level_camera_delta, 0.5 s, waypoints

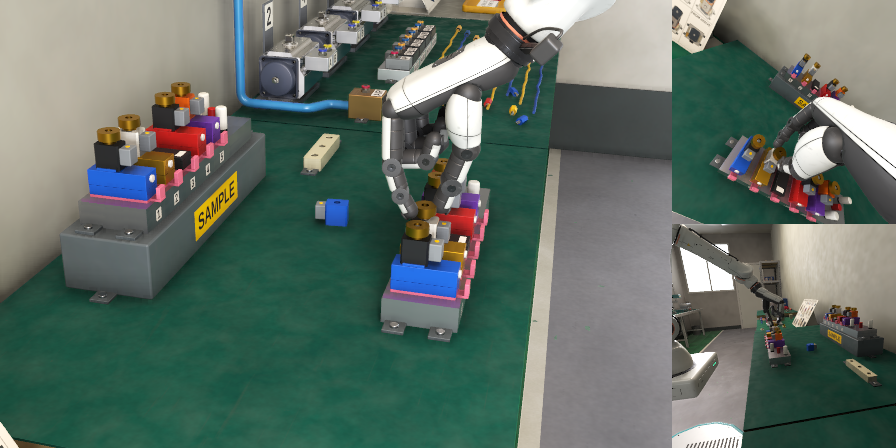R 111 396 940, 0 100 -2, -97 0 25, 2, tips 10 50 177, 33 83 179, 9 63 100, -14 58 88, -31 57 79. Base. Camera 517, 1 41 91, 100 -2 0

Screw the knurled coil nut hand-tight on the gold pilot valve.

R500500500500500500498t514503498i490497497m500500500r500500500l501500500 B500500500
